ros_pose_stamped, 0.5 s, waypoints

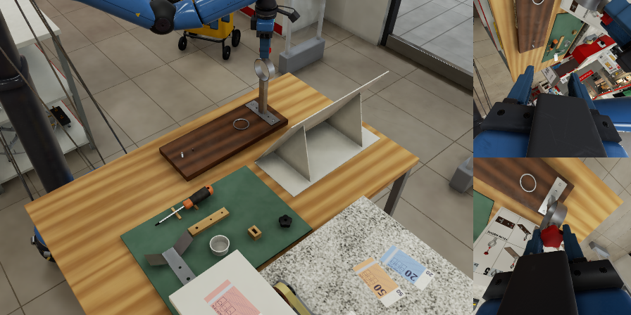R 691 -289 293, 1 -1 -100, 47 88 0, 37. L 585 -146 340, -26 -73 -63, 35 -68 65, 62. Base. Camera 195 -1421 1073, 23 66 -72, 94 -34 -1
right_pose: {position: {x: 0.6905, y: -0.2890, z: 0.2934}, orientation: {x: 0.241, y: 0.970, z: -0.002, w: 0.005}}
right_gripper: {position: 0.0368}
left_pose: {position: {x: 0.5851, y: -0.1458, z: 0.3404}, orientation: {x: 0.895, y: 0.110, z: -0.194, w: 0.386}}
left_gripper: {position: 0.0619}
base: {forward: 0.0000, left: 0.0000, turn_left: 0.000}

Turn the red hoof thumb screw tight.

right_pose: {position: {x: 0.6901, y: -0.2887, z: 0.2929}, orientation: {x: 0.579, y: 0.815, z: -0.003, w: -0.001}}
right_gripper: {position: 0.0000}
left_pose: {position: {x: 0.5851, y: -0.1460, z: 0.3406}, orientation: {x: 0.895, y: 0.110, z: -0.194, w: 0.385}}
base: {forward: -0.0001, left: 0.0000, turn_left: 0.000}
